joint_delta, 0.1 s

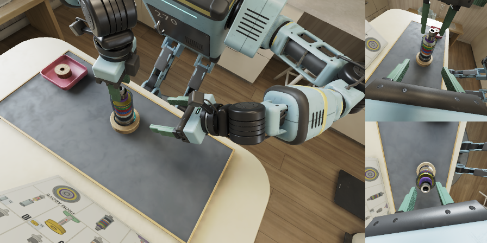R joints 157 -1 -112 73 -49 83 139, 506 49 1033, 1 0 -100, -97 -26 -1, 50. L joints -36 117 71 108 145 -51 121, 498 174 1014, 6 -82 -57, -100 -7 -1, 82. Torso joints 344. Base. Camera 742 280 1476, -48 -11 -87, -49 86 16

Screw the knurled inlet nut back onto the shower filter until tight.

R515495537446503566485500 B500500500
